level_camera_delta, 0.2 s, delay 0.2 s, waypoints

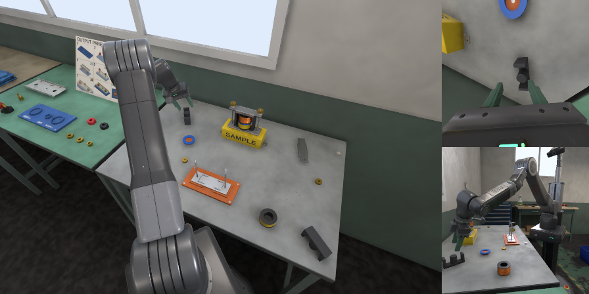R -172 612 846, 28 93 24, -95 30 -5, 53. Base. Head -27 47. Camera 1508, 0 73 68, 100 0 0

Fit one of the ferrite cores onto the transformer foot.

R495500511502494500501 B500500500 E501500
